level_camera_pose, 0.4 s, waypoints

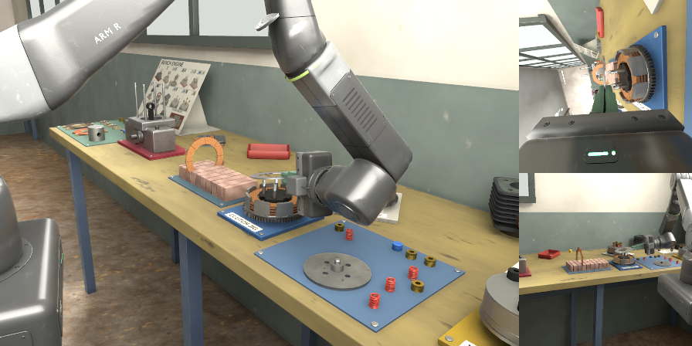R 61 260 770, -40 20 89, 6 98 -19, 1. Base. Camera 360, 0 31 95, 100 -2 0
R515565443460520589506598481001 B500500500

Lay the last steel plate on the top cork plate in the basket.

R515566443460519589506598481000
